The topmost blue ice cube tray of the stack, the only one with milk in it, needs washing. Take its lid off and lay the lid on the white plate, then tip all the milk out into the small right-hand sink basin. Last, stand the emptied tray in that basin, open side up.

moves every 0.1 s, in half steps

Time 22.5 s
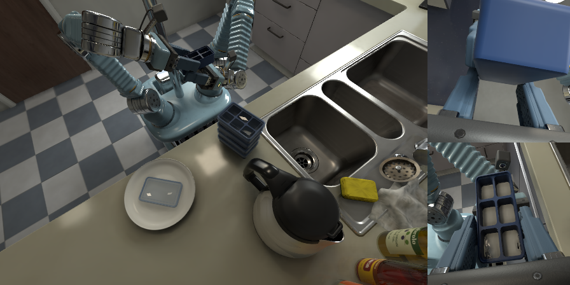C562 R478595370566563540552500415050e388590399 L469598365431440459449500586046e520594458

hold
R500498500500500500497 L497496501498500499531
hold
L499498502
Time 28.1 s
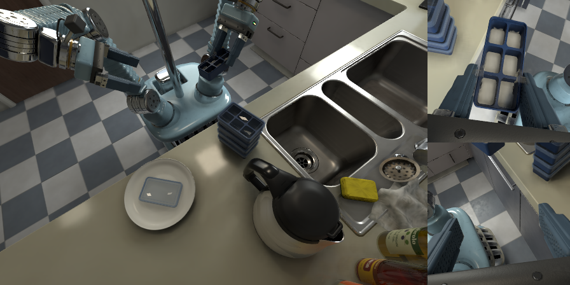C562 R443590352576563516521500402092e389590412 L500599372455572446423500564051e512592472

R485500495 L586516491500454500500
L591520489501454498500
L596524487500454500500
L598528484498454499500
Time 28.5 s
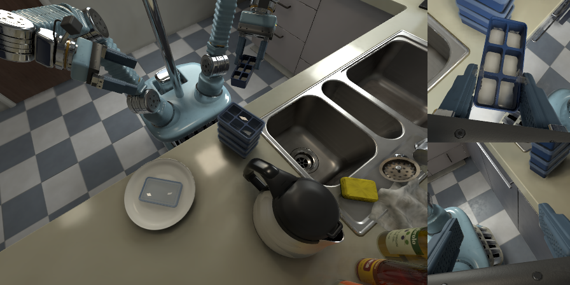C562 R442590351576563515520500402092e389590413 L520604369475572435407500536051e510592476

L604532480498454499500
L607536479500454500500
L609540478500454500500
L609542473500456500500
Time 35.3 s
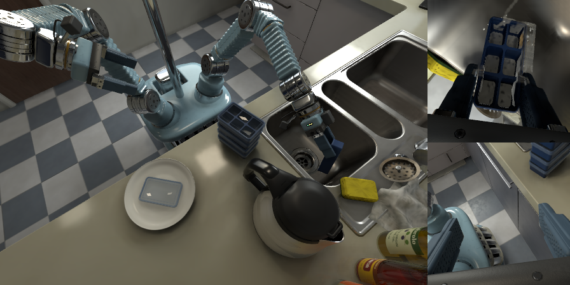C562 R442590351576563515520500402092e389590413 L582644316548549427554548569051e530603435

L500504509484474539500
L501506512480468548500
L500506515477460560500
L499508517474454570500
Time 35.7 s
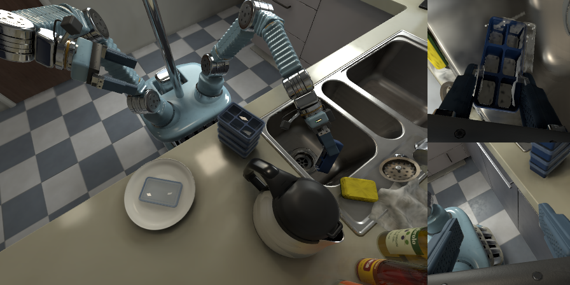C562 R442590351576563515520500402092e389590413 L582646319545557431513572568051e531603435

L495512515473448573500
L491512515475444574500
L485512517479440574500
L484514517483440574500
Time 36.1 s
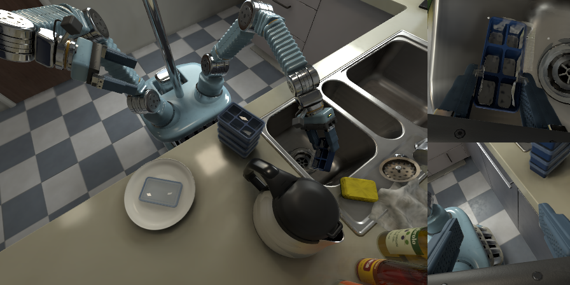C562 R442590351576563515520500402092e389590413 L580649322538569438447571546051e530604434

L479518517488438574500
L475518515493436572500e506512478
L471518515497438569500
L472518513499442564500
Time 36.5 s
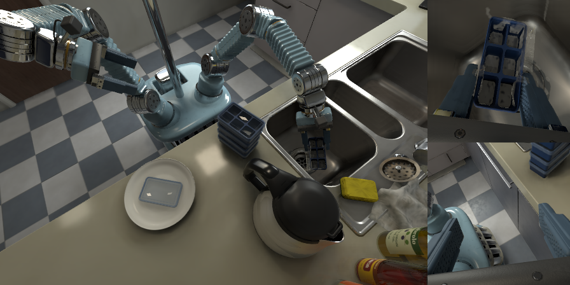C562 R442590351576563515520500402092e389590413 L575654325525583449406533509051e531605430

L473524512504448553500
L472532509511456543500
L472544507520462533500
L471550504525468527500e489530442
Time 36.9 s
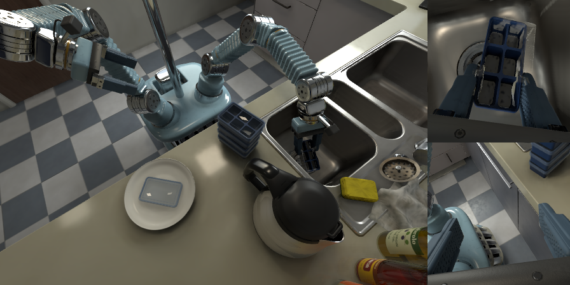C562 R442590351576563515520500402092e389590413 L569662327512593464402505480051e531609423

L476548504524476520500e478526439
L479538502518484513500e473520448
L488526501510492507500e480512467
L495522502505496503500
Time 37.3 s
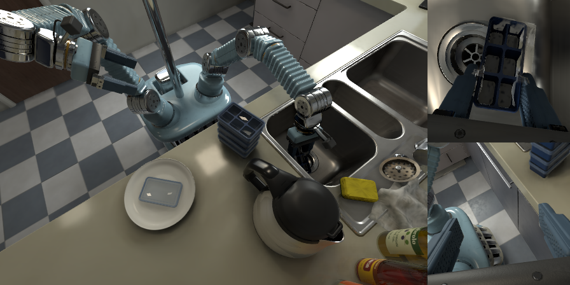C562 R442590351576563515520500402092e389590413 L566670327507597476405500470051e527613413

L498518508
L497518512
L496516514
L496516514
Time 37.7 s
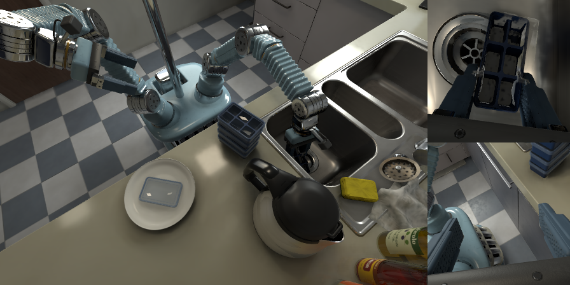C562 R442590351576563515520500402092e389590413 L565674329507597477405500469051e526612414

L496516514
L496516514
L497516512
L498516510
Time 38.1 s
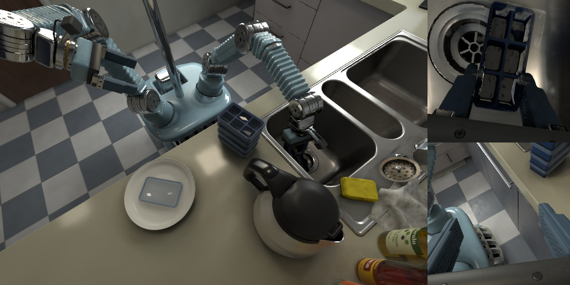C562 R442590351576563515520500402092e389590413 L564678331507597477405500469051e526610416

L498516510
L498514510
L497508505
hold
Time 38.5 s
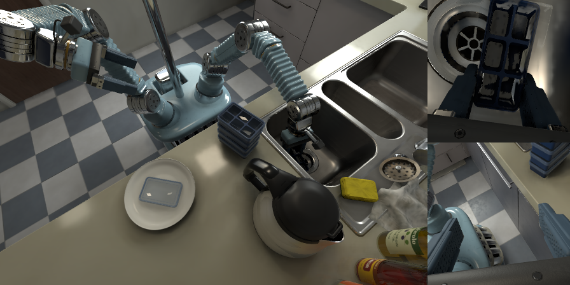C562 R442590351576563515520500402092e389590413 L564681332507597477405500469051e526610417

L499498502
hold
hold
L499496502500500500528
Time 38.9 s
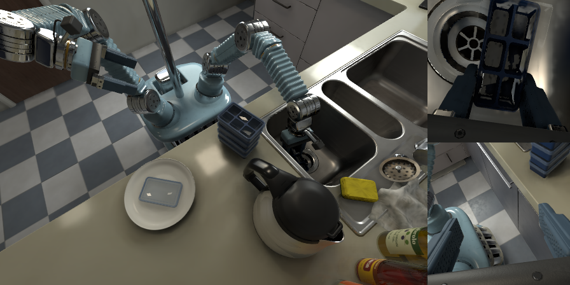C562 R442590351576563515520500402092e389590413 L564681332507597477405500469053e526610417

hold
hold
hold
L499484502e489498495
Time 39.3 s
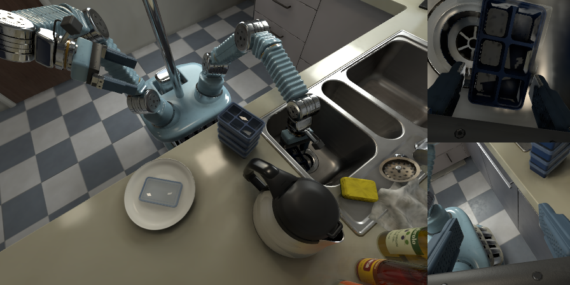C562 R442590351576563515520500402092e389590413 L564681332507597477405500469079e526610417

L499462502e483494494
L500434500496500500500e485490504
L504412502490502498500e492484516
L509396504483504494500
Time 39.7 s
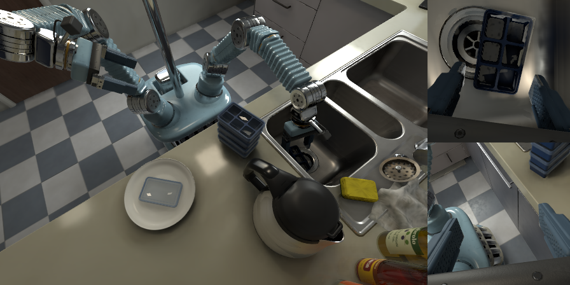C562 R442590351576563515520500402092e389590413 L564667332508596472405499470079e523607419

L513380506473504492500
L512370517465506490503
L505372533463508489500
L495378553465508490505
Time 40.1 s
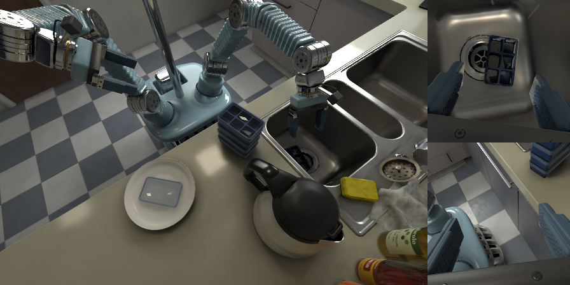C562 R442590351576563515520500402092e389590413 L566641337513586450403500475087e522599434

L487388571468508492500
L480400581472508494505
L478412585476508495500
L479428574480508495500
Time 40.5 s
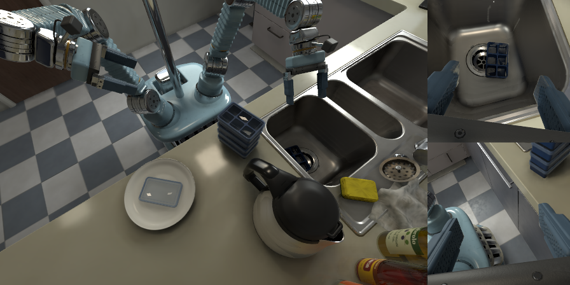C562 R442590351576563515520500402092e389590412 L562621353513573433402500480092e519594460

L485446557486506498500
L491466533492504498500
L495484515
hold
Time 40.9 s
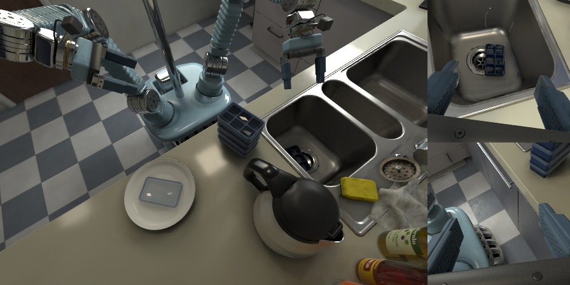C562 R442590351576563515520500402092e389590412 L561616360512569429401500483092e517594470

hold
hold
hold
hold
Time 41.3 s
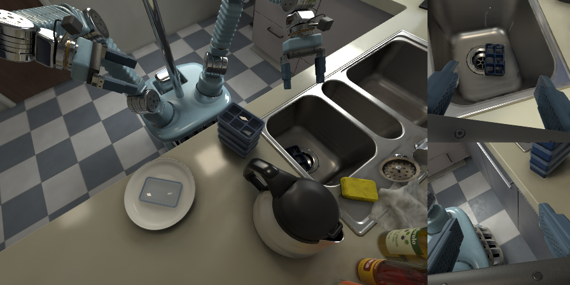C562 R442590351576563515520500402092e389590412 L561616360512569429401500483092e517594470

hold
hold
hold
hold
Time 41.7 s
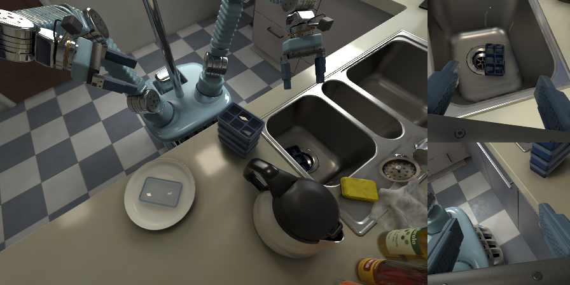C562 R442590351576563515520500402092e389590412 L561616360512569429401500483092e517594470

hold
hold
hold
hold
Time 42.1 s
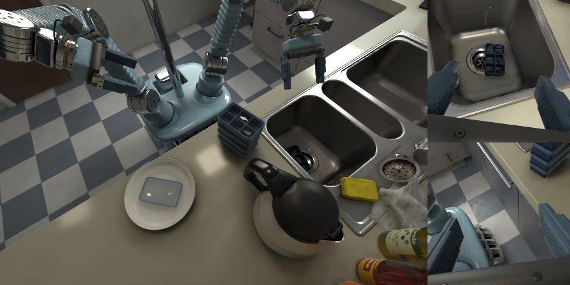C562 R442590351576563515520500402092e389590412 L561616360512569429401500483092e517594470

hold
hold
hold
hold
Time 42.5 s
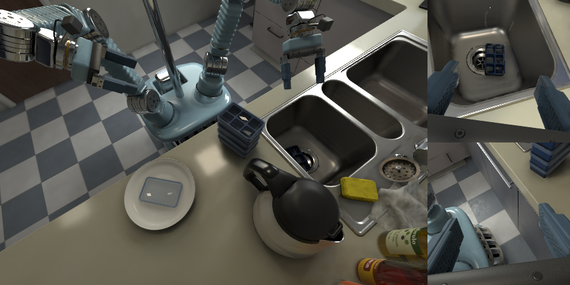C562 R442590351576563515520500402092e389590412 L561616360512569429401500483092e517594470

done
